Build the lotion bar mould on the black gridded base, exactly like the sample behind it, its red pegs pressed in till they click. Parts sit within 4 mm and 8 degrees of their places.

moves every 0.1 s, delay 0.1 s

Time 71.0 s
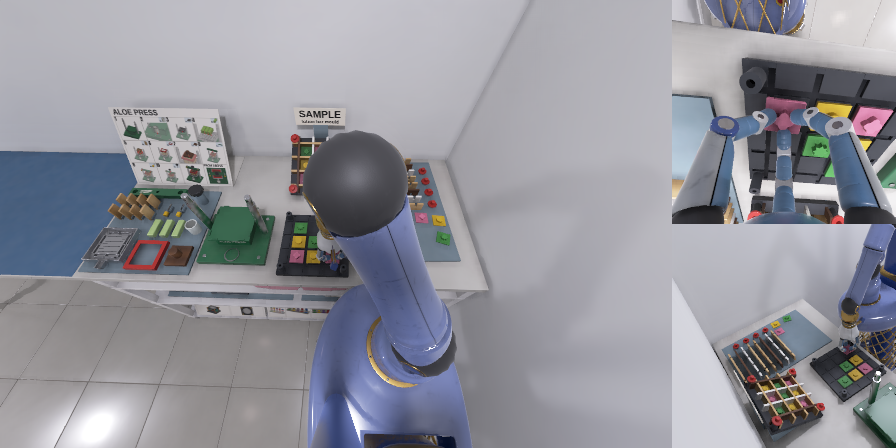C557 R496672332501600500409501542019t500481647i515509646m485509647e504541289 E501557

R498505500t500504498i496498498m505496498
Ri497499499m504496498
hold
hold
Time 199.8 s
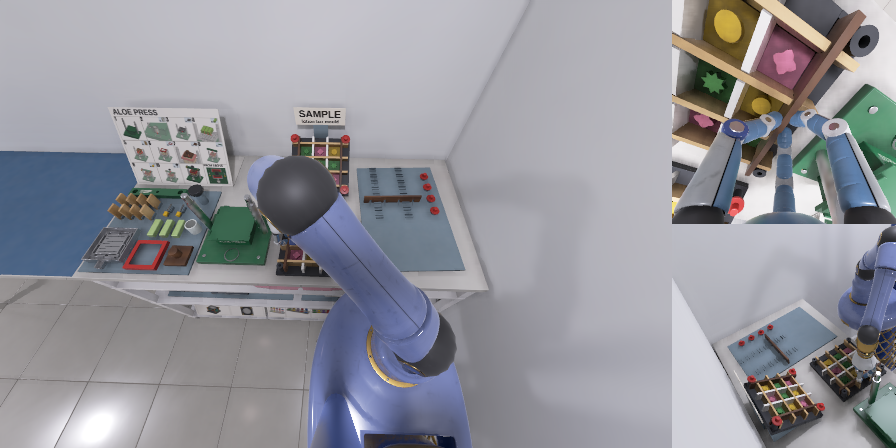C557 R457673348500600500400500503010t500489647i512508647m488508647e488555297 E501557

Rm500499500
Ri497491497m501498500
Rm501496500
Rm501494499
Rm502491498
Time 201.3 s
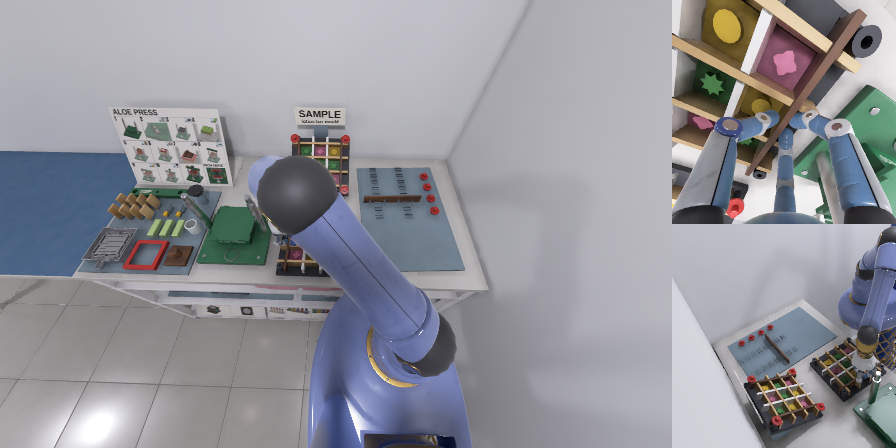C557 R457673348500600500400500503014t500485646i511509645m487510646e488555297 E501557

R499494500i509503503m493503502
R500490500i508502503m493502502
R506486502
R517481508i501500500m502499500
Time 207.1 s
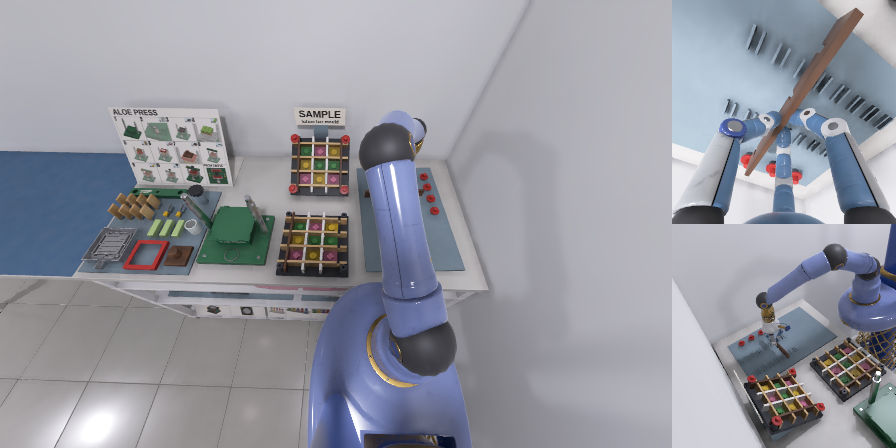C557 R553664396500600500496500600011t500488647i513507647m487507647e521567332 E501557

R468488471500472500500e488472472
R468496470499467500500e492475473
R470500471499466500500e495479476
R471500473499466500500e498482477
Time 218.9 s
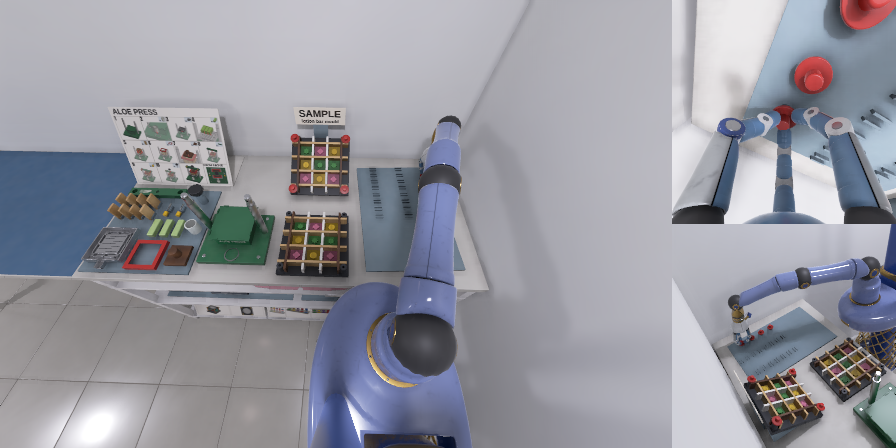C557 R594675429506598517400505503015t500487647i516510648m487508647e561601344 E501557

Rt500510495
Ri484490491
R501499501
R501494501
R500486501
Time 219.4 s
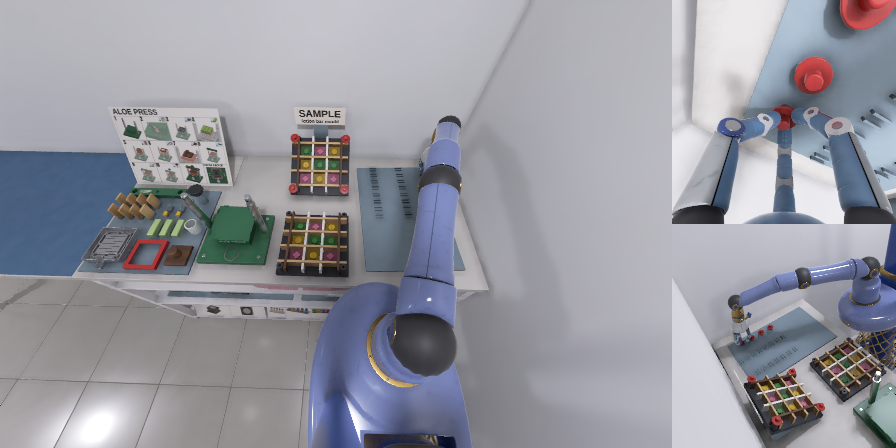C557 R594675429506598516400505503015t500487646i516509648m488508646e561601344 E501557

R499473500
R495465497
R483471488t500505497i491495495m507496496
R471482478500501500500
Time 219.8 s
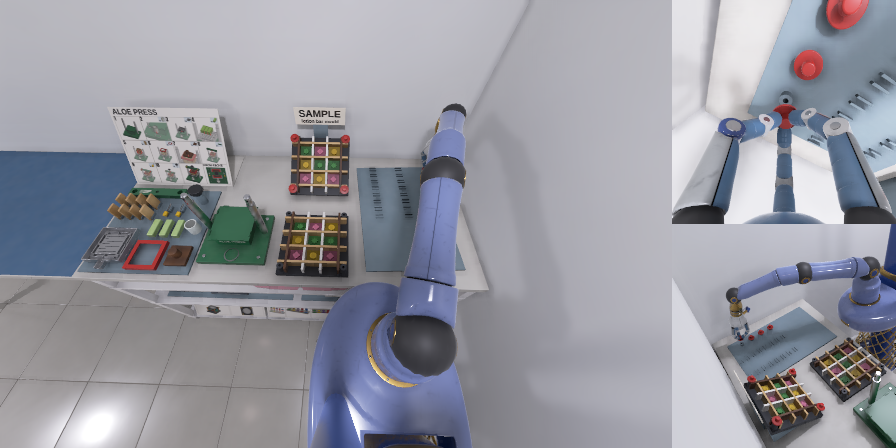C557 R592663428506598517400506503010t500488646i513507646m490507646e560595343 E501557

R462491472t500507497i490494495m508495496
R458496468498500501500t500508497i489494494m510494495e465456483
R456499468497500501500t500509496i487493493m511494494
R455500469497500501500
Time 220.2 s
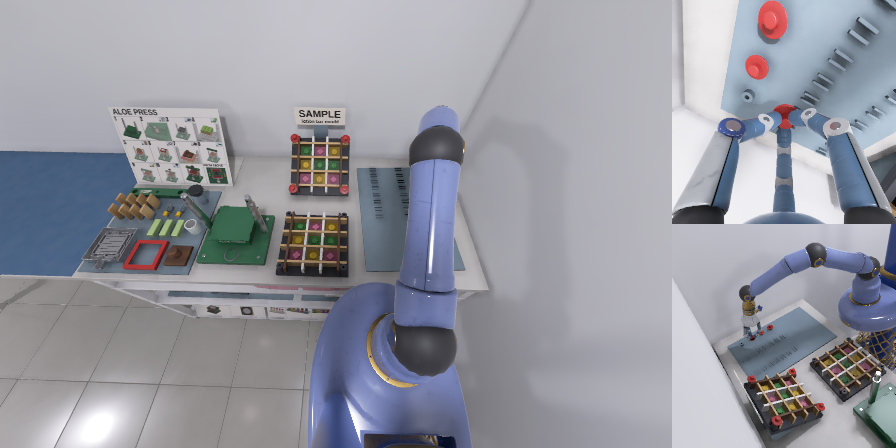C557 R575660416505598517400505503010t500488646i513507646m489506646e545571336 E501557

R454501470497500501500
R453500472496500501500m511493494
R451500475496500501500
R450500477496500501500
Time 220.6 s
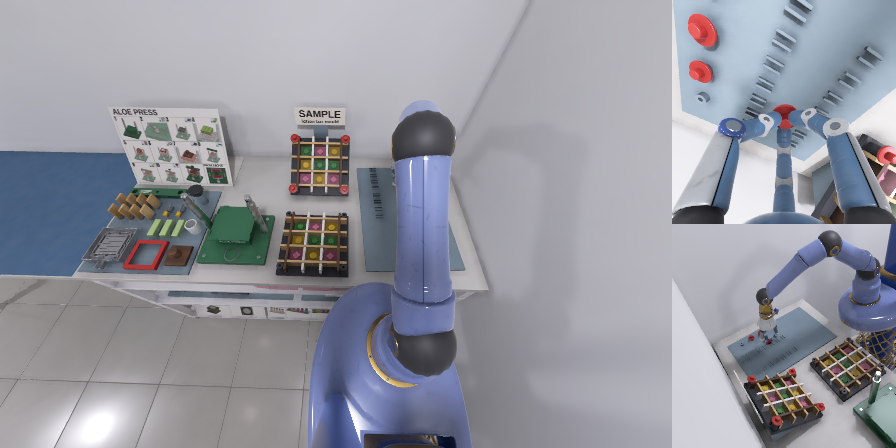C557 R555660403505599514400504503010t500488646i513507646m489506646e534559328 E501557

R449500479496500501500
R448500481496500502500e474494488
R448500483496500502500i489492493m511494494
R448501485497500501500t500508496
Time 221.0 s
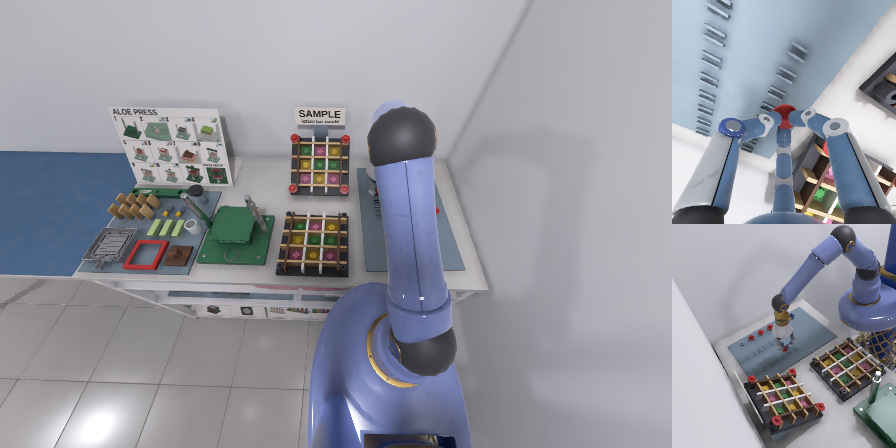C557 R536660394503600509400503503010t500488646i512508646m489506646e523554321 E501557

R447501486497500501500t500506497i491494495m508496496
R447500486497500501500i492495495m507496496
R447499487497500501500
R447499488497500502500
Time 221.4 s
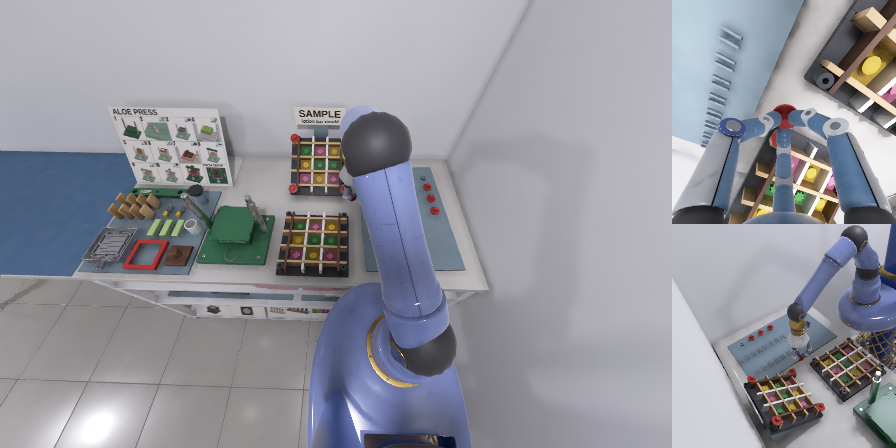C557 R513661388502600505400502503010t500488646i513507646m489506646e513553317 E501557

R447500489e477506494
R447501489498500501500
R446500488498500501500
R446500488
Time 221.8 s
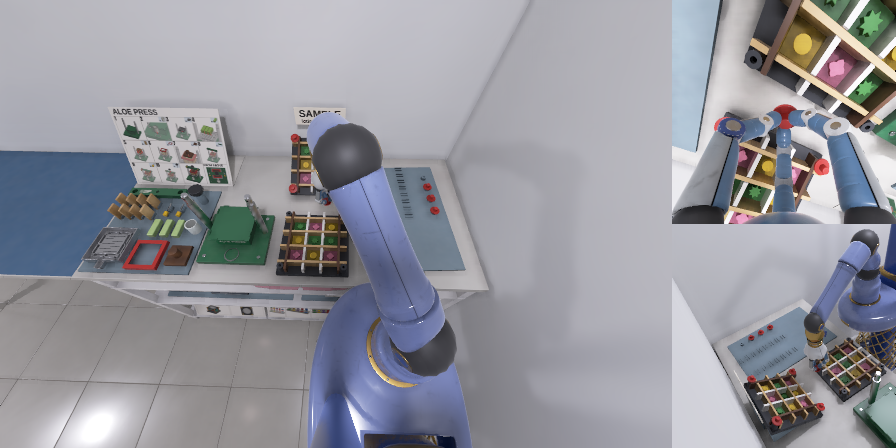C557 R487661382501600501400501503010t500488646i513507646m489506646e503556313 E501557

R447500488499500501500
R448500488
R454502490
R462503492
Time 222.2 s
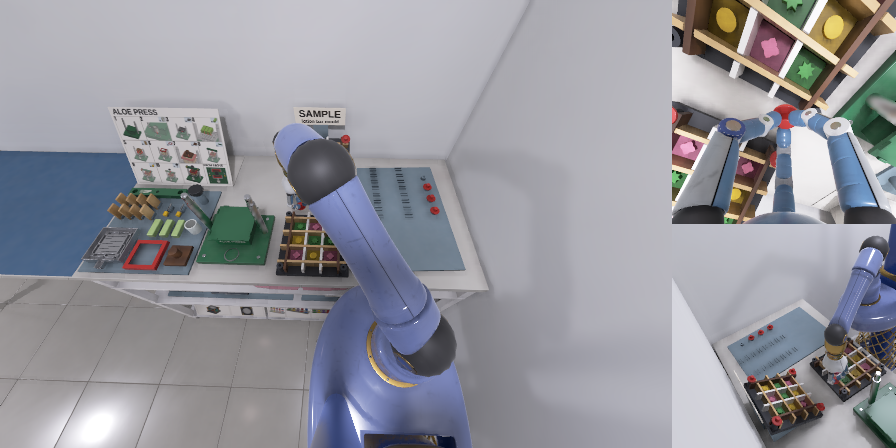C557 R466661377500600500400500503010t500488646i513507646m489506646e494560311 E501557

R475505494e486510497
R487507497
R495506499
R499502500
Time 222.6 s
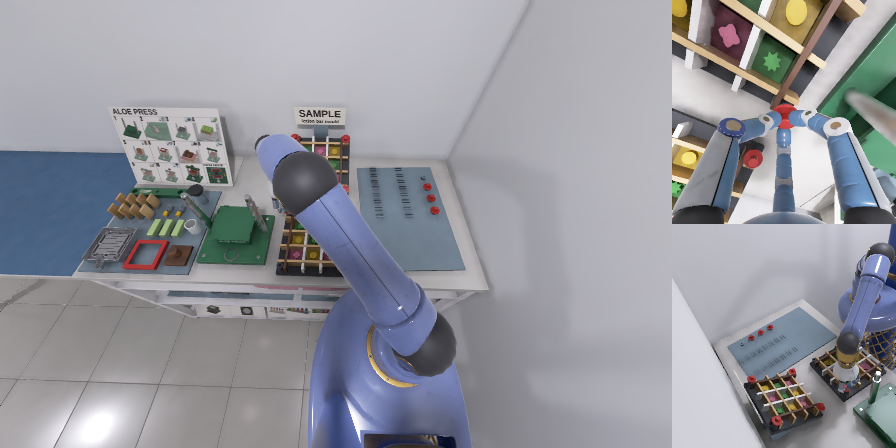C557 R455663374500600500400500503010t500488646i513507646m489506646e488564310 E501557

hold
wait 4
R500501500
R500503501500500499500
R500504501
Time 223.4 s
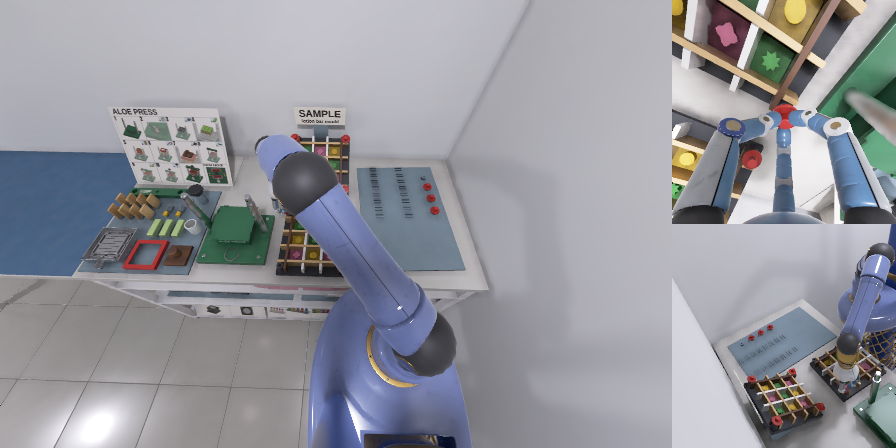C557 R454664374500600500400500503010t500488646i513507646m489506646e488564310 E501557

R500504501
R501504500
R501504500
R500504500
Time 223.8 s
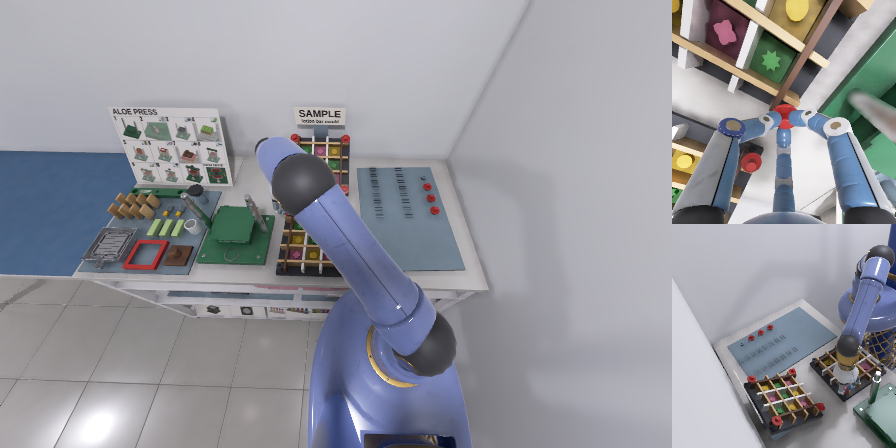C557 R454666374501600500400501503010t500488646i513507646m489506646e487565311 E501557

R500505500
R500506500t500507497i491493495m508494496
R500507500t500508496i490492494m509494495
R500507500t500509496i488492494m511493494
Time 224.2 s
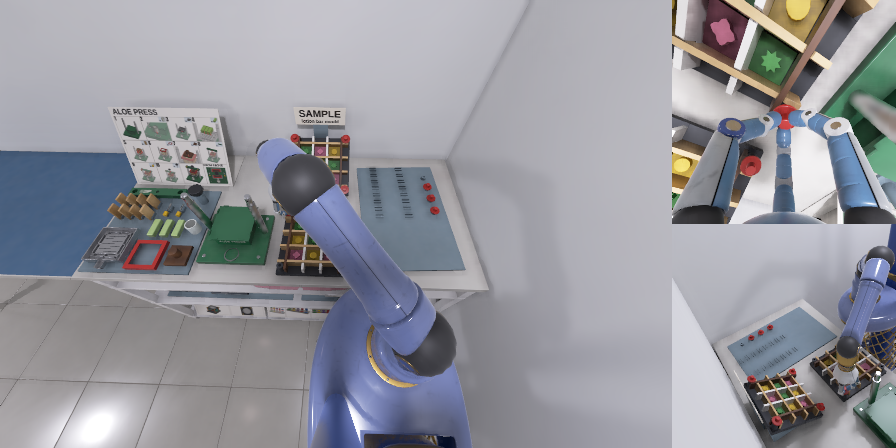C557 R454667374501600500400501503010t500488646i513507645m489506646e487566311 E501557

R500509499
R500509499i488492494
R500508500
R500505500
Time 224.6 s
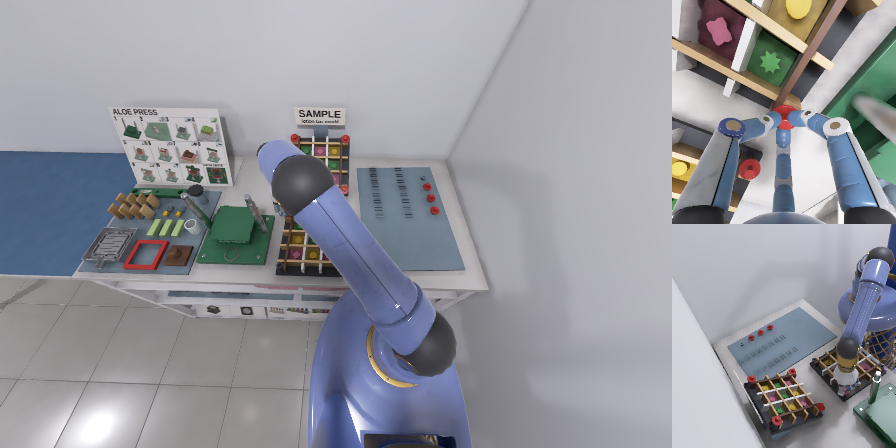C557 R454669374501600500400501503010t500488646i512507645m489506645e487567312 E501557

R500502500
R500500500
R500499500
hold
Rt499507497i492494496m507496497
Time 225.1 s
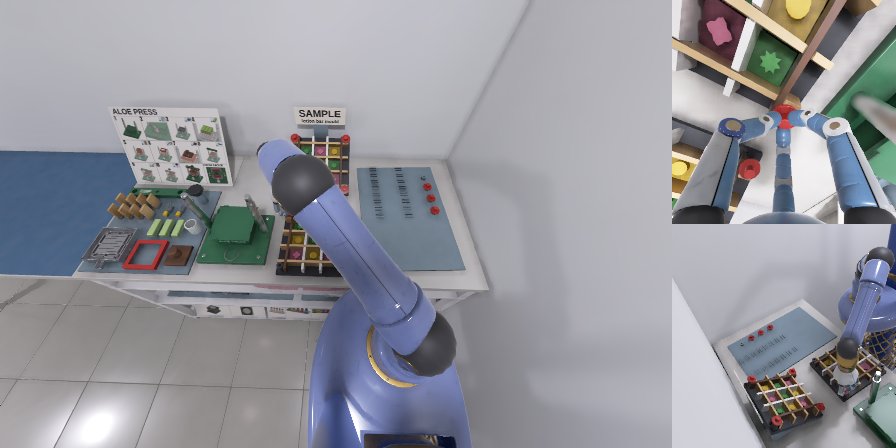C557 R454668374501600500400501503010t500487646i513507646m488506646e487567311 E501557

hold
Rt499507497
Rt500504498i496497497m504498498
Rt500501500i499500500m501500500
Rt500499500i501500500m499500500
Rt500498500i501501500m499501500
Rt500498499i502501499m498501499
Rt500497500i502501500m498501500
Rt500494500i504503500m495503500
Ri503502500
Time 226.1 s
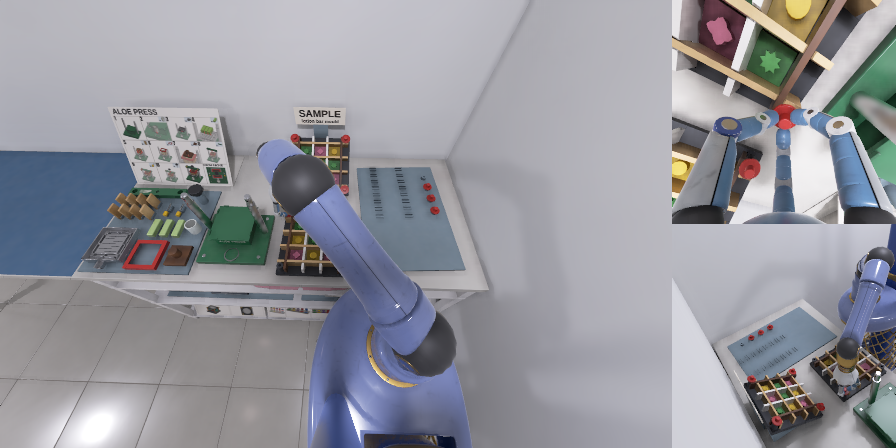C557 R454668374501600500400501503017t500484646i516509646m486507646e487567311 E501557

Ri502501500m497503500
hold
R500497500
R501491500
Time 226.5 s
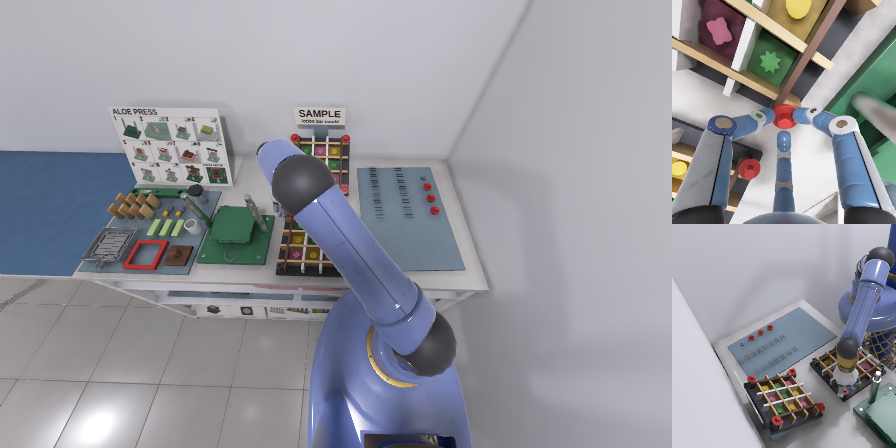C557 R454668374501600500400501503025t500479646i518510646m482510646e487567311 E501557

R507485501
R520481503
R534483506
R545491507
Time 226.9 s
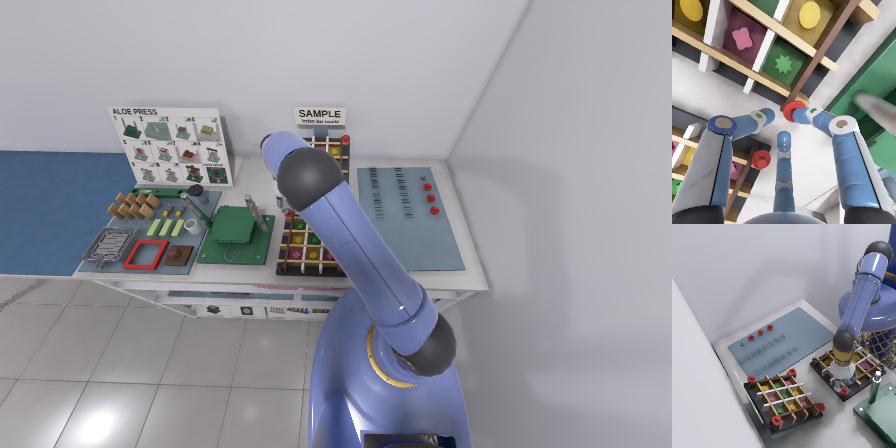C557 R458663375501600500400501503025t500479646i518510646m482510646e490563310 E501557

R552497509e520486503
R555499509e519489504
R556500509
R554500509
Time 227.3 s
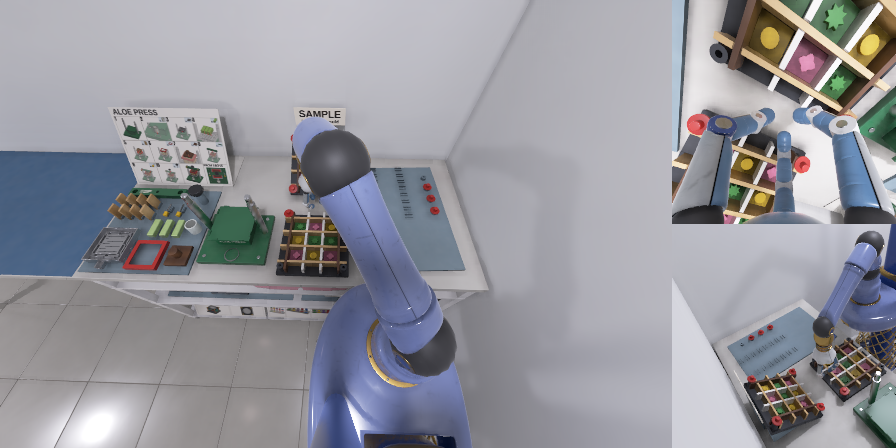C557 R483661379500600500400500503025t500479646i518510646m482510646e499556312 E501557

R554499509
R554499508
R555500509
R555500509
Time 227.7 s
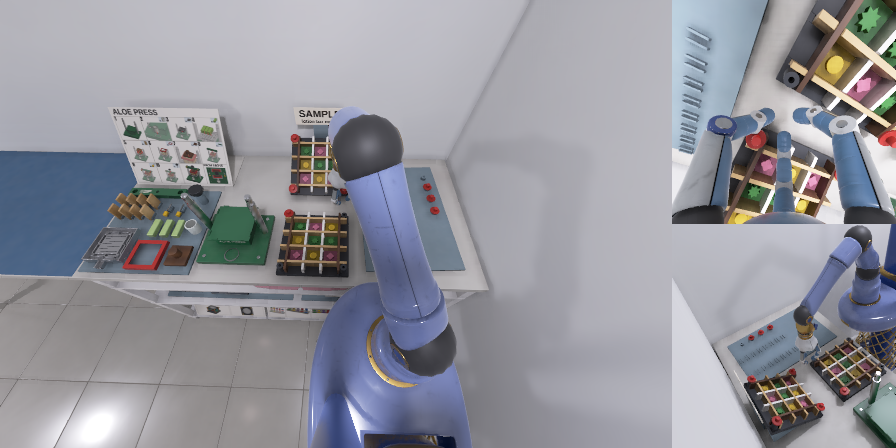C557 R506661383500600500400500503025t500479646i518510646m482510646e510553315 E501557

R555499509e520501509
R554499508
R554500508
R555500509
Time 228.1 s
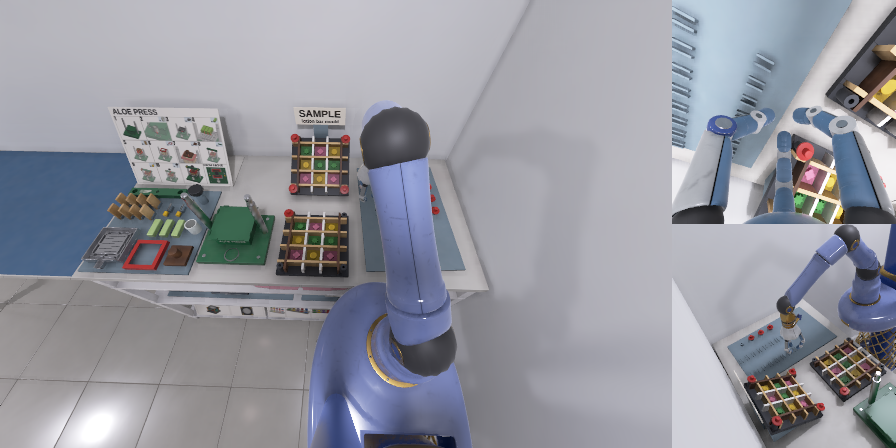C557 R530660387500600500400500503025t500479646i518510646m482510646e520553319 E501557

R554500509
R554500509
R554500509e523510512
R554500509e523512513
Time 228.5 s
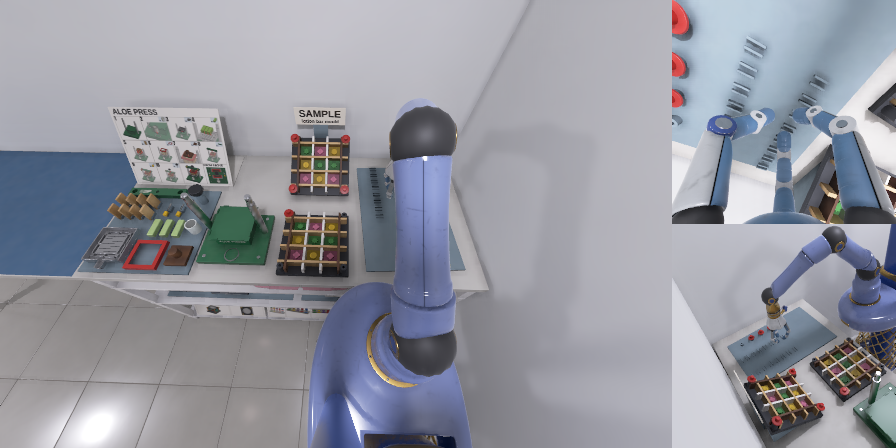C557 R551660391500600500400500503025t500479646i518510646m482510646e531556324 E501557

R554500508500500500500
R554500508
R554500508
R552502508
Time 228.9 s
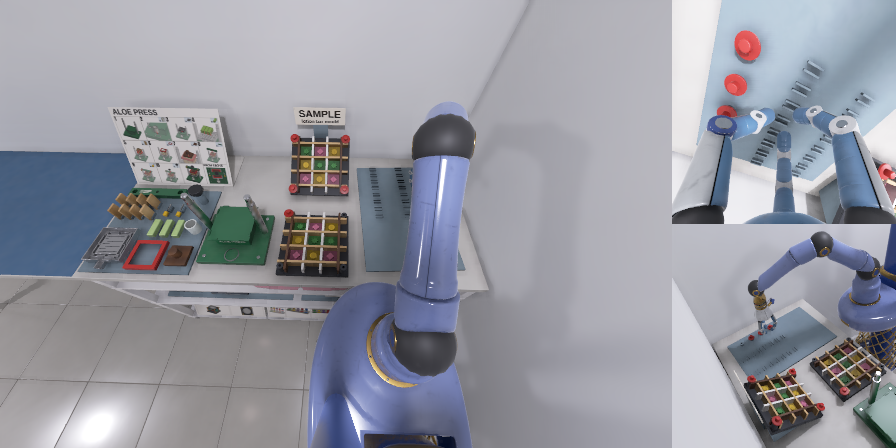C557 R577660396500600500400500503025t500479646i518510646m482510646e543562330 E501557

R545508507
R531518505
R516522503
R506517501
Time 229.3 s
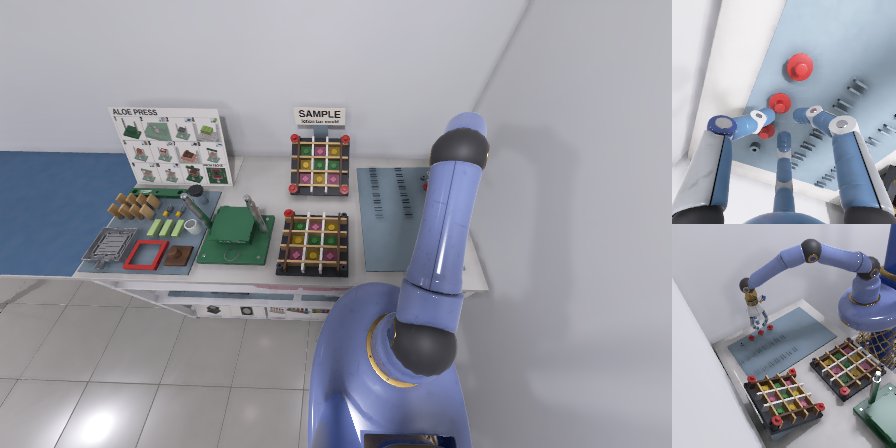C557 R594666398499600500400499503025t500479646i518510646m482510646e555571334 E501557

R501510501
hold
R499501500
hold
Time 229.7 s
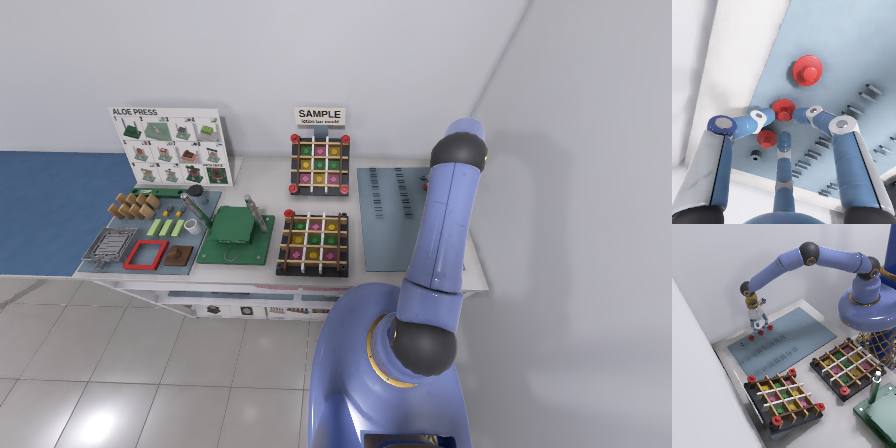C557 R595670399500600500400500503025t500479646i518510646m482510646e557574335 E501557

hold
hold
R500504500t500501500
R500508500t500504498i495498498m505497498
R500511500t500502500i499500500m501499500e497507505
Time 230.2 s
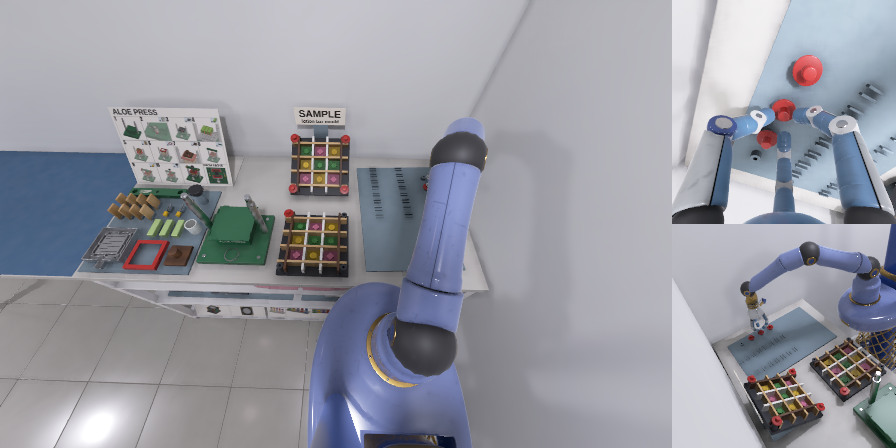C557 R595670399500600500400500503025t500479646i518510646m482510646e557574336 E501557

R500510500t500502499i498499499m502498499e497507505
R500508500t500505498i494496497m506496497e500505503
R500505500t500500501i500500501m500500501e501502501
R500502500t500502500i497498499m504498499
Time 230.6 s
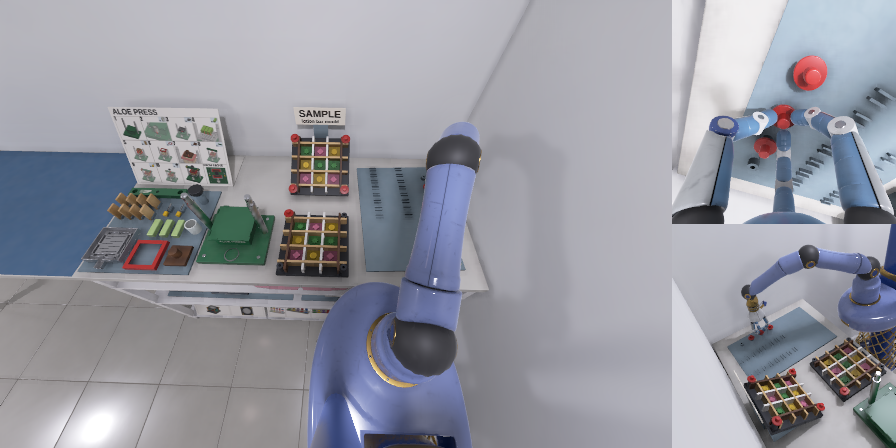C557 R595675399500600500400500503017t500483645i514508644m486508645e556576337 E501557

Rt500505498i493496497m507496497
Rt500497501i503502502m497502502
hold
Rt500498501i502502501m498501501
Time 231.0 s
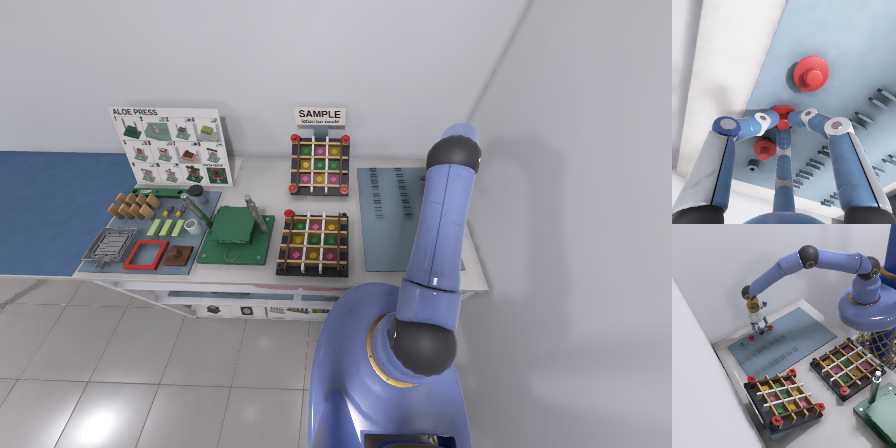C557 R595675399500600500400500503013t500484645i512507645m488507645e556577337 E501557

Rt500505498i495497497m506497497
Rt500509496i489494494m511494494
Rt500503501i498499501m502499501
Rt500499501i502501501m499501501
